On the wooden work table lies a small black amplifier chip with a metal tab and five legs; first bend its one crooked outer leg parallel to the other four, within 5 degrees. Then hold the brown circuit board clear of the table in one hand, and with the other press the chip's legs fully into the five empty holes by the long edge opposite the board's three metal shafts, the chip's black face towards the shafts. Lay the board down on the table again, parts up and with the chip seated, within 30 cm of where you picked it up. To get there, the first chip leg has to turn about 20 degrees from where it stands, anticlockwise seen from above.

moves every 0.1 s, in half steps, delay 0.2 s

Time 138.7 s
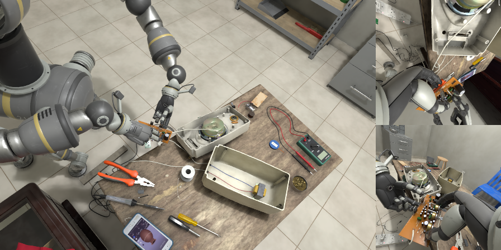C558 R487683349512594533594499467059t512505605i521577605m505575606r492536548l482534543e389639307 L500687362472482406507402517040t512487604i520435606m506435605r492466555l482467550e471640467

L508492537503490516500e503490537
L502492524504486525500
L499490515504484529500
L497492509506482530500
L496490505506482530500
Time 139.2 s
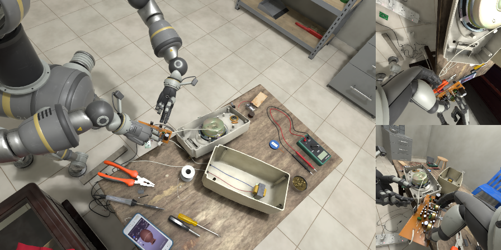C558 R487683349512594533594499467059t512505605i521577605m505575606r492536548l482534543e389639307 L503686371484481403520403515040t512487604i520435606m506435605r492466555l482467550e471638476

L496490505506480530500
L496490505505480532500
L496490505505482532500
L498490506506482530500
L496492505506482530500
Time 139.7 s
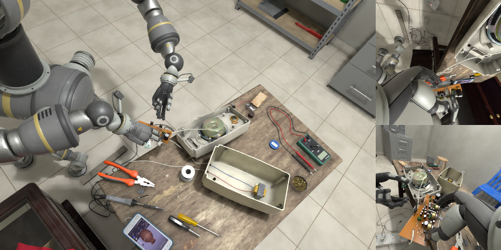C558 R487683349512594533594499467059t512505605i521577605m505575606r492536548l482534543e389639307 L502683373507485401545412516040t512487604i520435606m506435605r492466555l482467550e471636481

L496492505505482532500
L497490503505482532500
L498488506506482530500
L496490505506482530500
L496490505506482530500
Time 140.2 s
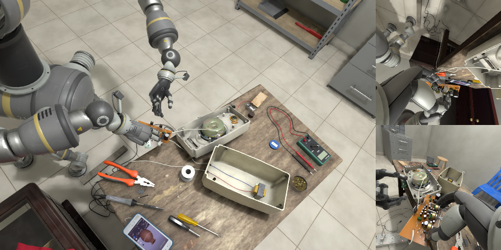C558 R487683349512594533594499467059t512505605i521577605m505575606r492536548l482534543e389639307 L502681374527495404565427522040t512487604i520435606m506435605r492466555l482467550e473633485

L497490503506480530500
L499488504505480532500
L499488504505482532500
L499490504506482530500
L497490503506482530500
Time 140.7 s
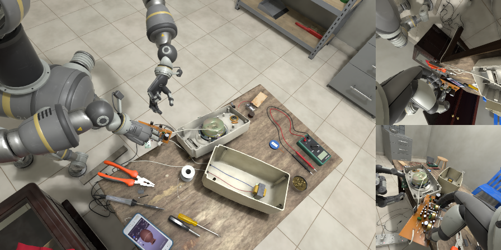C558 R487683349512594533594499467059t512505605i521577605m505575606r492536548l482534543e389639307 L502679376543511410579447531040t512487604i520435606m506435605r492466555l482467550e476628488

L496490500505482532500
L499492497505482532500
L498494495506482530500
L496494492506482530500
L495494490506480530500
